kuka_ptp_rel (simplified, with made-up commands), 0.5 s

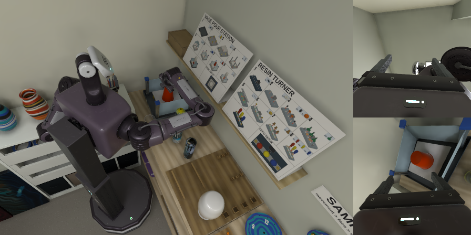R joints 94 33 -88 103 -58 -14 -10, 570 18 279, 48 42 -77, -9 -85 -52, 104. L joints -43 13 -13 135 9 90 99, 231 186 428, 0 0 100, -95 32 0, 110. Torso joints 825. Base. Camera -250 -560 1174, 55 31 -78, 58 -81 9

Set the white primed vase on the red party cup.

R: PTP_REL {A1 0.05, A2 -0.09, A3 0.02, A4 0.12, A5 -0.11, A6 -0.11, A7 0.19}
L: PTP_REL {A1 -0.26, A2 -0.13, A3 0.17, A4 0.10, A5 0.01, A6 0.16, A7 0.22}
SET_base({forward -36.3, left -21.0, turn_left -9.71})
